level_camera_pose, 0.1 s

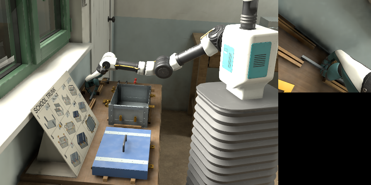R -237 718 1707, 7 100 0, -99 7 8, 4, tips 15 35 124, 23 54 126, 6 55 125, -10 41 57, -22 41 51. Base. Camera 765, 2 38 92, 100 -4 0
R441679677507600500401507508004t500500500i500500500m500500500r500500500l500500500 B500500500

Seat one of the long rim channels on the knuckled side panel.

R441679677507600500401507508000t501516495i498491497m499493497
